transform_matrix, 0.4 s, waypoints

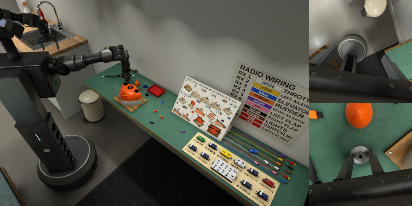R 285 -666 17, 0 0 -100, -99 -14 0, 37. L 484 -41 289, 0 0 -100, 0 -100 0, 110. Base. Camera -1130 -758 1113, 72 -8 -69, -10 -99 0
right matrix: 0.141 -0.990 -0.005 0.285 -0.990 -0.141 0.000 -0.666 -0.001 0.005 -1.000 0.017; gripper: 0.037
left matrix: 1.000 0.000 -0.001 0.484 0.000 -1.000 0.001 -0.041 -0.001 -0.001 -1.000 0.289; gripper: 0.110
base: 0.000 0.000 0.000

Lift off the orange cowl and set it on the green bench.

right matrix: 0.140 -0.990 -0.005 0.285 -0.990 -0.140 0.001 -0.668 -0.002 0.005 -1.000 0.038
